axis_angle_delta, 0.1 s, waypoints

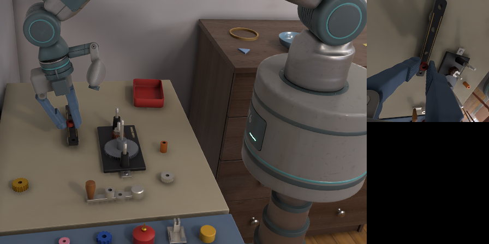R 620 38 52, -23 -3 -97, -96 -13 23, 18. Base. Camera 523 991 652, -15 -84 -52, -99 11 10

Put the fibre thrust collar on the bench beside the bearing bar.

position: -0.5 -0.1 -1.8; rotation: 0.12 -0.24 -0.96 0.8; gripper: 1.3
